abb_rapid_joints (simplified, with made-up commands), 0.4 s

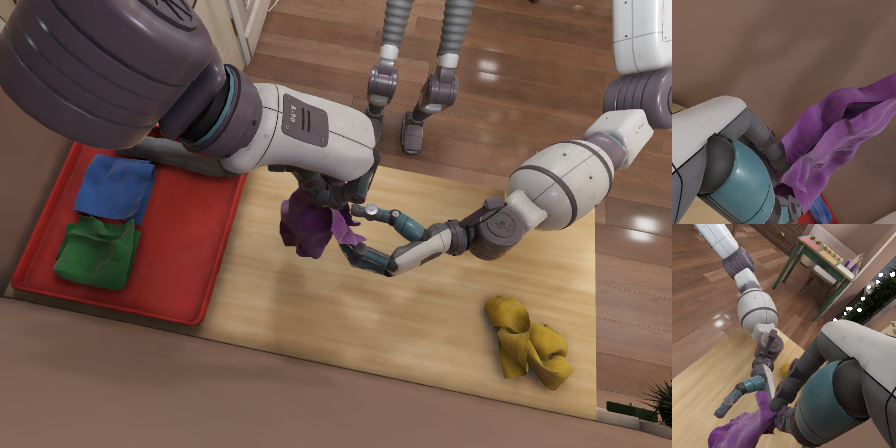R joints 132 40 -85 69 128 -89 -63, 813 -204 373, -1 0 -100, -11 99 0, 0, tips 17 52 152, 30 63 154, 4 58 153. L joints 82 27 -64 82 138 -29 6, 782 -153 140, -39 -92 -6, -92 39 0, 22, tips 21 -37 153, 30 -79 155, 6 -79 155. Torso joints 401. Base. Camera 980 -177 765, -29 -1 -96, -14 99 3
T_ROB_R: MoveAbsJ [131.5,40.4,-85.4,69.0,127.6,-88.6,-62.7], v10, fine, tool0;
T_ROB_R: g_MoveTo 0.0;
T_ROB_R: Set_thumb [17.4,52.1,151.8];
T_ROB_R: Set_index [30.1,63.2,153.9];
T_ROB_R: Set_middle [4.0,57.6,153.4];
T_ROB_L: MoveAbsJ [82.0,26.8,-63.8,81.9,138.2,-29.2,5.5], v10, fine, tool0;
T_ROB_L: g_MoveTo 21.7;
T_ROB_L: Set_thumb [21.3,-37.0,153.4];
T_ROB_L: Set_index [29.8,-79.0,154.7];
T_ROB_L: Set_middle [5.5,-79.1,154.5];
Set_torso [401.2];
Set_base [0.0,0.0,0.0];

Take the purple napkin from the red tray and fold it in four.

T_ROB_R: Set_thumb [25.9,82.9,137.3];
T_ROB_R: Set_index [28.6,41.8,143.3];
T_ROB_R: Set_middle [6.6,49.0,148.6];
T_ROB_L: MoveAbsJ [83.0,26.7,-64.4,82.4,137.8,-28.5,7.1], v30, fine, tool0;
T_ROB_L: g_MoveTo 22.3;
T_ROB_L: Set_thumb [20.9,-36.3,153.5];
T_ROB_L: Set_middle [5.5,-79.3,154.6];
